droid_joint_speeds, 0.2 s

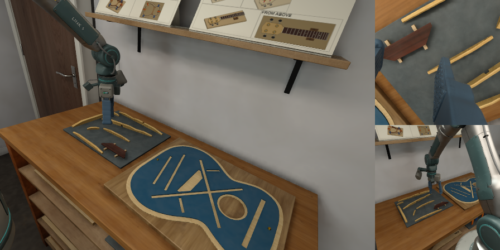R joints 7 28 106 2 44 38, 559 -57 155, 2 3 -100, 73 69 4, 62. Torso joints 273. Base. Camera 73 -671 548, 79 39 -47, 51 -85 14

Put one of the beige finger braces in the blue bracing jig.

[-0.12, 0.07, 0.02, 0.01, -0.14, 0.78, 0.31, 0.000, 0.000, 0.000, 0.00]
